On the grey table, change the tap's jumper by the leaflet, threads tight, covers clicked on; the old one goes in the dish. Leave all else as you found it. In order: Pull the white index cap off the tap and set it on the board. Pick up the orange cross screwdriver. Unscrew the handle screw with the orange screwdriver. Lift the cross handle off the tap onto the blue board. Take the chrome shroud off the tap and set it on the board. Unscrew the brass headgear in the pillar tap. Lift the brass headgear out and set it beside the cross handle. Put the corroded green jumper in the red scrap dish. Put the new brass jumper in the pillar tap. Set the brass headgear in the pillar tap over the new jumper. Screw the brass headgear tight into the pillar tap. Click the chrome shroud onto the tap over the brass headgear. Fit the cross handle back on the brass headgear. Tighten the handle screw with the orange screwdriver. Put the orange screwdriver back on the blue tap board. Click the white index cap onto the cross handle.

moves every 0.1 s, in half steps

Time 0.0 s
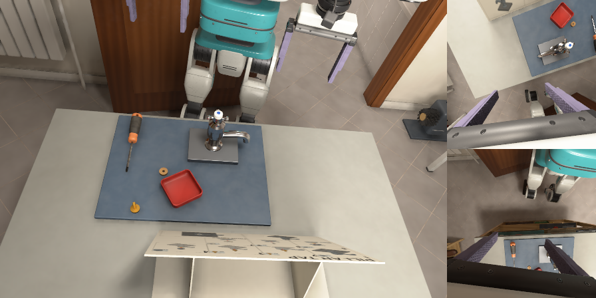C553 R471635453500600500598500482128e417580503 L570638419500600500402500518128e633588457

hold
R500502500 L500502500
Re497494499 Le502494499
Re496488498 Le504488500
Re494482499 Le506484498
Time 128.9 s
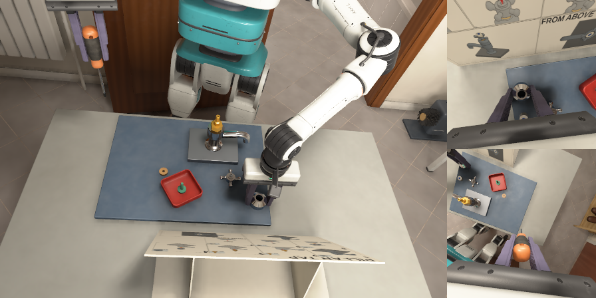C553 R442630406500600500403500477032e400584465 L548700356501600500400501499046e599605403

L500500500499500503490
L500500500499500503490
L500500500500500500490
hold
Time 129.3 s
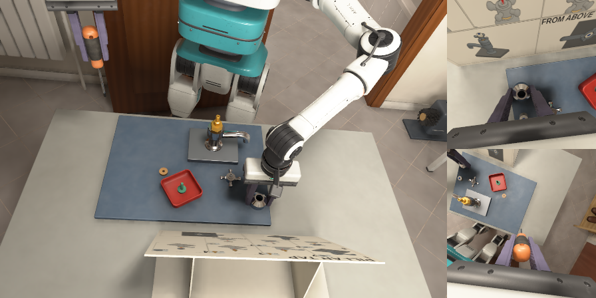C553 R442630406500600500403500477032e400584465 L548700356500600500400500499046e600605403

hold
hold
hold
L500486500
L500468500
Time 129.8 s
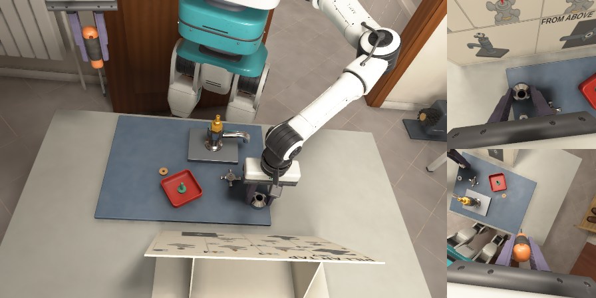C553 R442630405500600500403500477032e400584465 L548699356500600500400500499046e600604403

L500438500
L500414500
L501398502e513446509
L499390503
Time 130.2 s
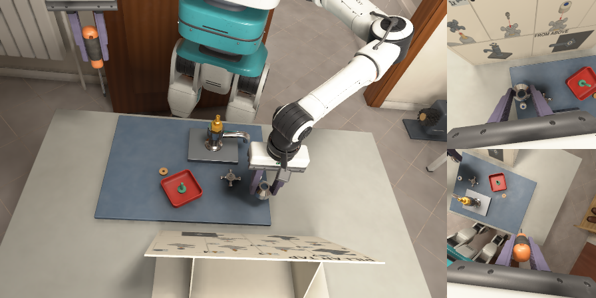C553 R442630406500600500403500477032e400584465 L548682356500600499400500499046e603596405

L493388512
L483398525
L462432553
L444468579
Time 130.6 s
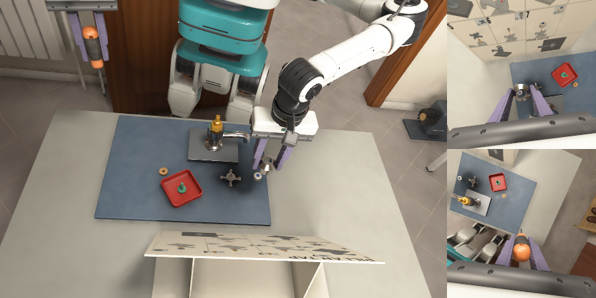C553 R442630406500600500403500477032e400584465 L544661363500600500400500499046e604586407

L436492589
L432502591e479482497
L432508594
L435508594
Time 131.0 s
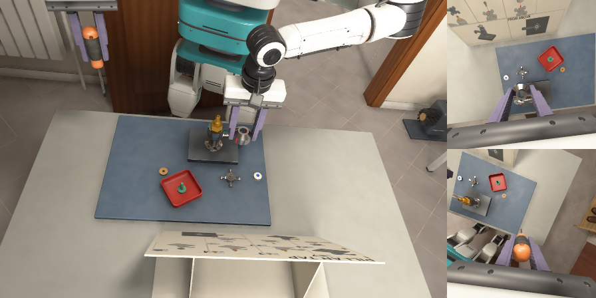C553 R442630406500600500403500477032e400584465 L529660383500600499400500499046e600583406

L439508587
L446506575
L461504554
L477504534
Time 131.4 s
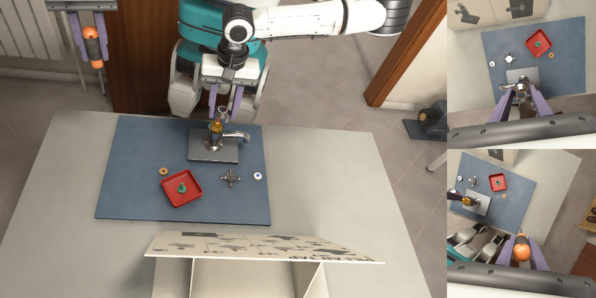C553 R441630406500600500403500477032e400584465 L518662399500600499400500499046e592581404

L489502516
hold
hold
hold
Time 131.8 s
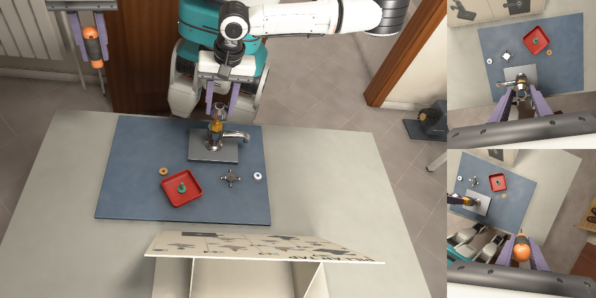C553 R442630406500600500403500477032e400584465 L517662401500600500400500499046e591581404

L500508500
L499514498
L499518498
L500522500e499504498
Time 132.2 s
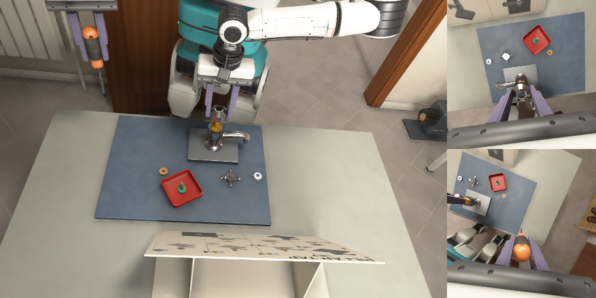C553 R442630406500600500403500477032e400584465 L516665401500600500400500499046e590583404

L501528502e496506498
L500530500
L500534500
L500532500
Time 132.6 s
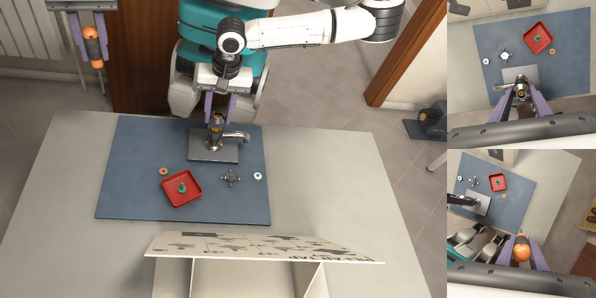C553 R442630406500600500403500477032e400584465 L517671401500600500400500499046e589585403

L500528500
L500524500
L500520500
L500516500
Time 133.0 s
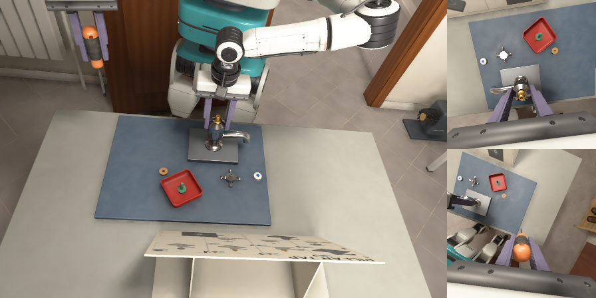C553 R442630406500600500403500477032e400584465 L517676401500600500400500499046e589588402

L500520500
L500524500
L500524500
L500522500
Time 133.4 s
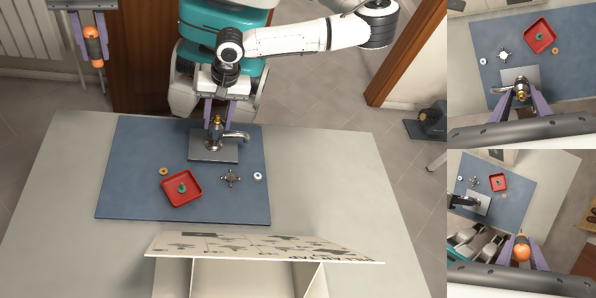C553 R442630406500600499403500477032e400584465 L517677401500600499400500499046e589588402

L500512500
L500504500
L500498500
L500492500
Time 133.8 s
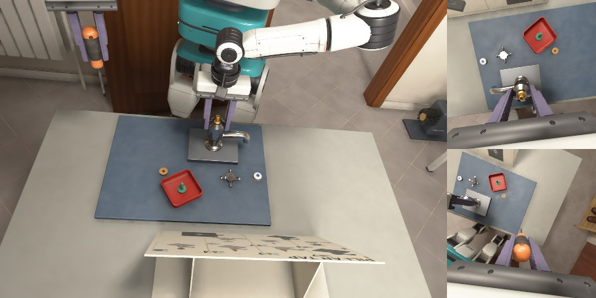C553 R441630406500600500403500478032e400584465 L517677401500600500400500499046e589588402

hold
hold
hold
L500492500500500500518
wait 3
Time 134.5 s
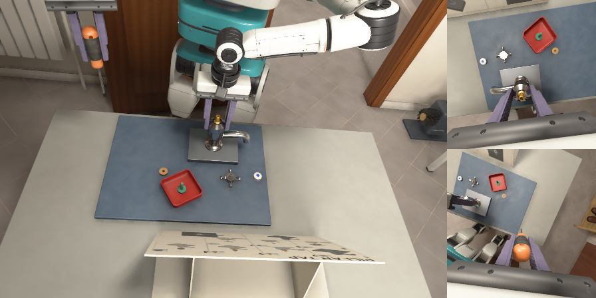C553 R442630405500600500403500477032e400584465 L517677401500600500400500499046e589588402

hold
L501498502
L501494502
L501480502
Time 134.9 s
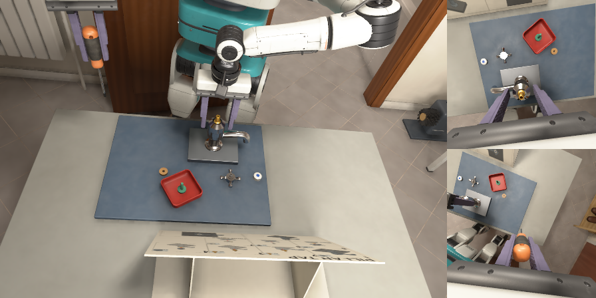C553 R442630405500600500403500477032e400584465 L516675401500600500400500499064e589587402

L502456499
L502430496e508460512
L513432472500500500512e518468513
L532466432e529496508
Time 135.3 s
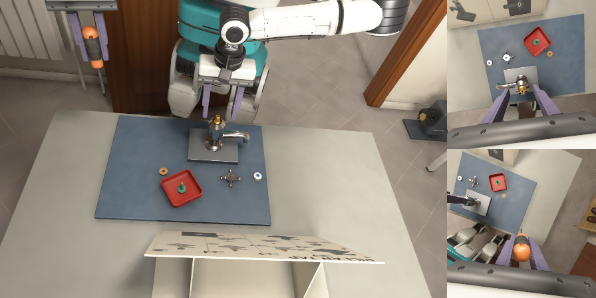C553 R441630406500600500403500477032e400584465 L518662398500600499400500499064e592581404

L545502407e530518502
L549528402e523526499
L541554416e511534495
L528582439e502542492
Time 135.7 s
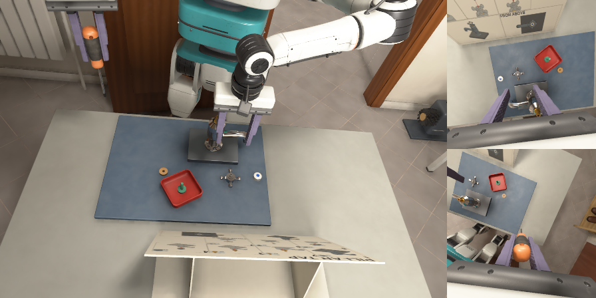C553 R442630406500600500403500478032e400584465 L527667378500600500400500499064e597586404

L517600463e492550488
L507602486e488550489
L502584499e487540491
L498556501e490526495
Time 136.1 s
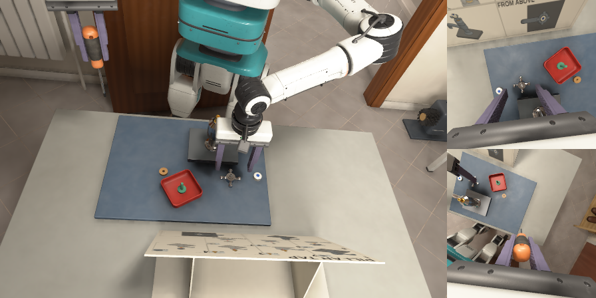C553 R442630405500600500403500477032e400584465 L530688374500600500400500499076e595596402

L498530501e493514497
L501512502500500500500e500504500
hold
hold
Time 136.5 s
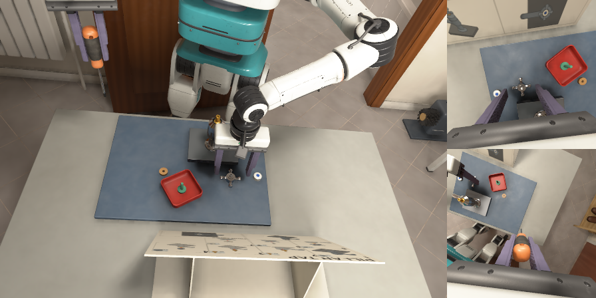C553 R442630406500600500403500477032e400584465 L530692374500600500400500499076e594598402

hold
L497510499
L499522498
L500532500500502500500
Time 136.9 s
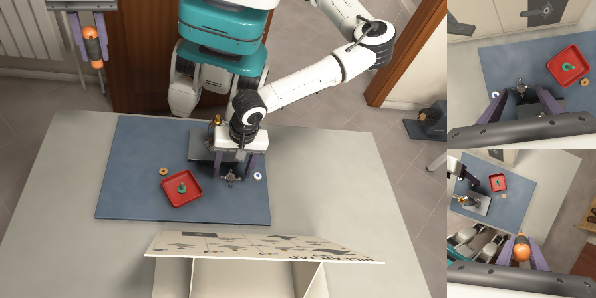C553 R442630406500600500403500477032e400584465 L529695374500600500400500499076e593599402

L500532500
L500528500
L500520500
L500510500
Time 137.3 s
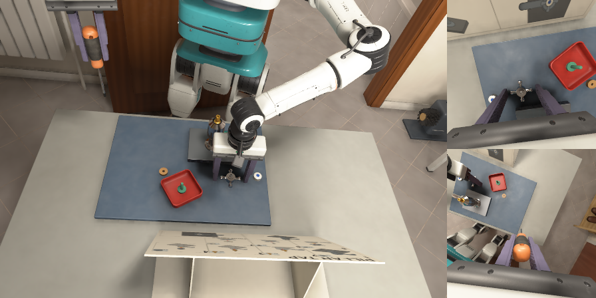C553 R442630406500600500403500477032e400584465 L529701374500600500400500500076e592603401

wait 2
L501500502500500500460
L500500500500500500460
L500500500500500500460
hold
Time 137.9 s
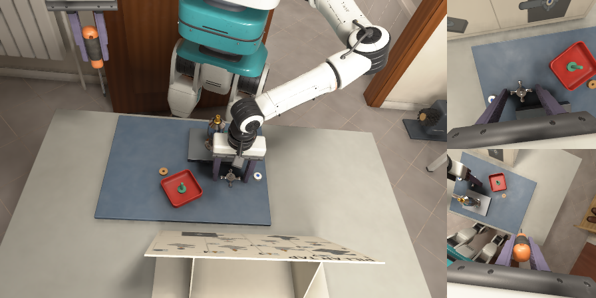C553 R442630406500600500403500477032e400584465 L529701374500600500400500500066e592603401

hold
L500500500500500500460
L500500500500500500490
L500500500500500500490
L500500500500500500490
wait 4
L500486500
L500468500
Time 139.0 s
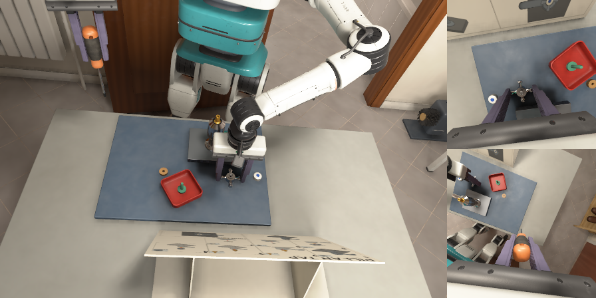C553 R442630405500600500403500477032e400584465 L529700374500600500400500500059e593602401

L500438500
L500412500
L500394500
L499388503e508444509
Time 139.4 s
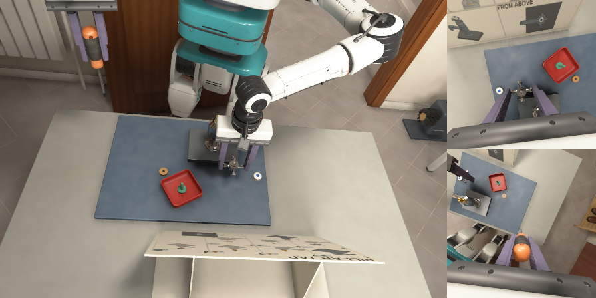C553 R442630406500600500403500477032e400584465 L529682374500600500400500500059e596594403

L494388513e508442512
L487396528e502452511
L472434561e495464508
L457474589500498500500e485474503
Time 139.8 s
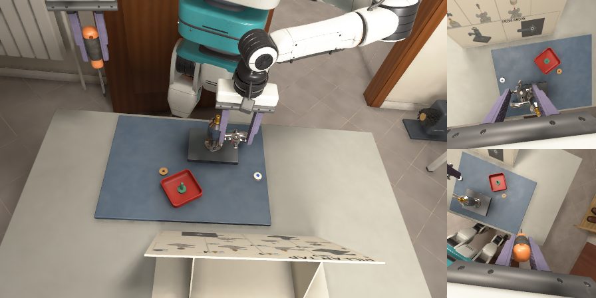C553 R442630406500600500403500477032e400584465 L526661381500600500400500500059e597583405

L456498595e477484498
L460508585503498501500e473490496
L469510563
L482506538
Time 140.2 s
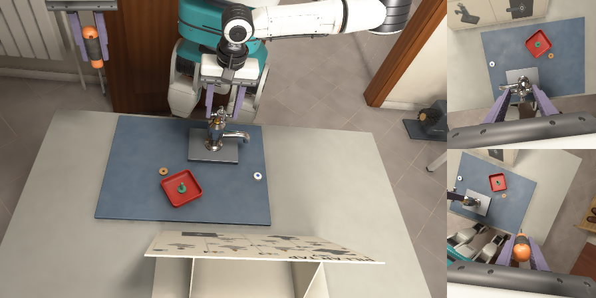C553 R442630406500600500403500477032e400584465 L518662399500600500400500498059e591580404

L490502518
hold
hold
hold
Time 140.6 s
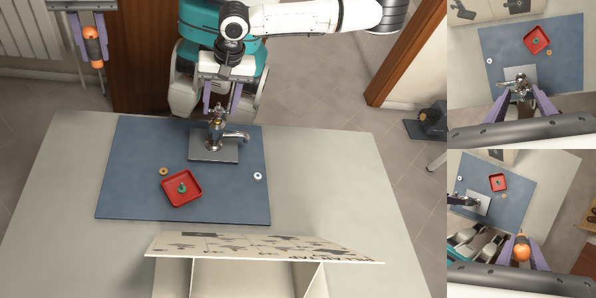C553 R442630406500600500403500477032e400584465 L516662401500600500400500498059e590580404

L500506500
L498514501
L498518501
L500516500
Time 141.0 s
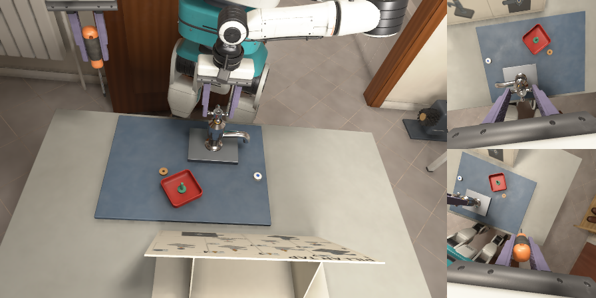C553 R442630406500600500403500477032e400584465 L516665401500600500400500498059e590582404

L502516499
L501516502
L498518501
L498514501
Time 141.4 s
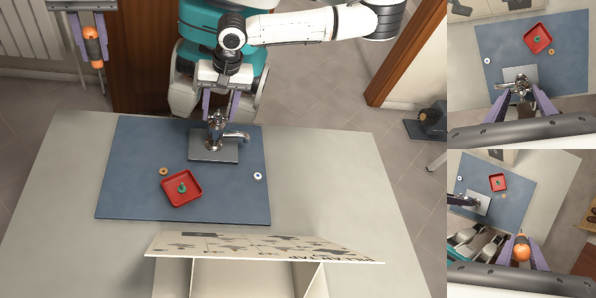C553 R442630405500600500403500477032e400584465 L517668401500600500400500498059e590583403

hold
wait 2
L498504501500500500517
hold
hold
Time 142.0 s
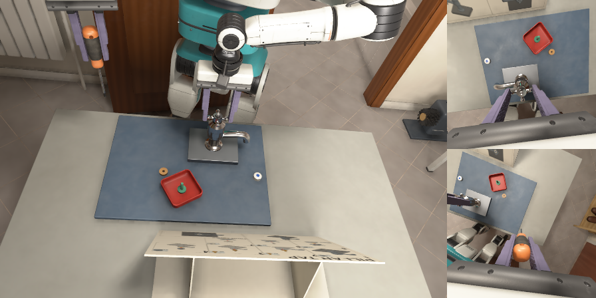C553 R442630406500600500403500477032e400584465 L517669401500600500400500498059e589584403

hold
hold
hold
R507498500500498500500 L502492499
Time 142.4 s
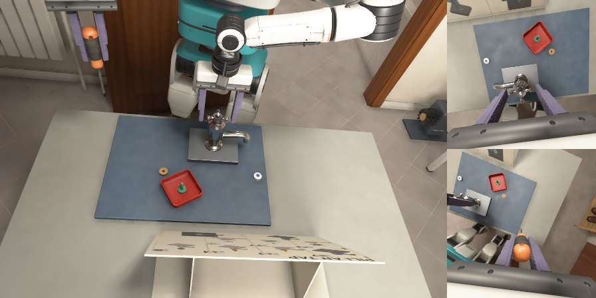C553 R442630406500600500403500477032e400584465 L516669401500600500400500498076e589584403

R521498499500496500500 L502480499
R541498497500492500500 L508464497
R567496497500486500500 L520446494
R589494495500480500500e543486460 L546452487
